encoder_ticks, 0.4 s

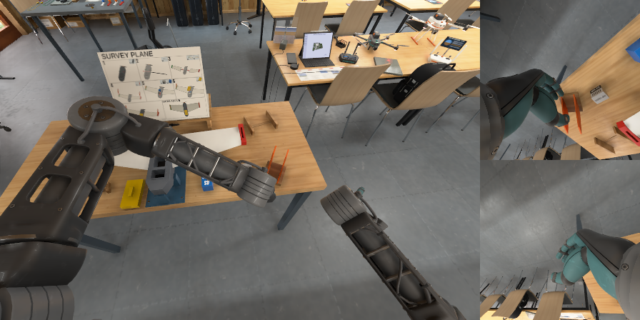R joints 55 29 -68 99 21 -91 -101, 633 -159 167, 91 -34 -21, -20 7 -98, 33, tips 15 23 124, 21 71 126, 4 71 126, -12 71 121. L joints 93 39 -107 119 54 -72 -61, 525 131 171, 84 30 -44, 30 41 86, 43, tips 15 -19 124, 24 -77 125, 6 -78 125, -10 -40 66. Torso joints 426. Base. Head 31 55. Camera 221 38 720, 49 30 -82, 52 -85 0
2677,2380,1278,3170,2283,1016,900,33,15,23,124,21,71,126,4,71,126,-12,71,121,3101,2495,829,3401,2657,1227,1359,43,15,-19,124,24,-77,125,6,-78,125,-10,-40,66,426,0,0,2048,2406,2674

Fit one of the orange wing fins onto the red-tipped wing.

2677,2380,1278,3170,2283,1016,900,34,15,23,124,21,71,126,4,71,126,-12,71,121,3064,2498,872,3327,2705,1295,1394,28,15,-25,125,24,-67,125,6,-67,125,-10,-40,66,426,0,0,2048,2405,2674
